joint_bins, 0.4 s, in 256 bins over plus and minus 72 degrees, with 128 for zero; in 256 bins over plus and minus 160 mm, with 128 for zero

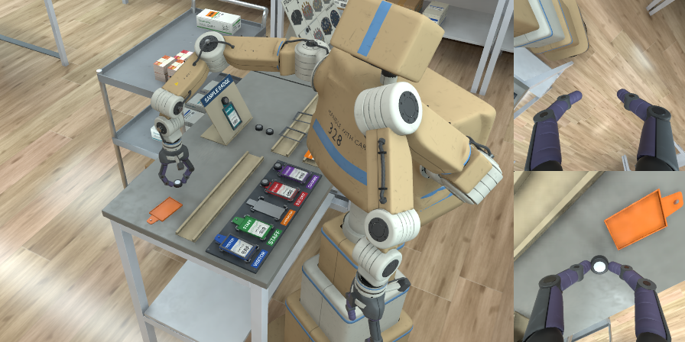R joints 87 54 -117 77 -61 4 125, 389 -470 49, 0 0 -100, 98 -18 0, 24, tips 0 -20 146, 0 21 146. L joints 139 -17 146 126 36 19 73, 324 332 226, 0 0 -100, 22 98 0, 53, tips 0 35 146, 0 -35 147. Torso joints 620. Base. Camera 822 740 1204, -39 -64 -66, -85 52 0

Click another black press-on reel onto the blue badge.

131 127 127 136 127 126 131 20 128 128 128 128 128 128 128 128 128 128 128 128 128 108 128 128 128 128 128 128 128 128 128 128
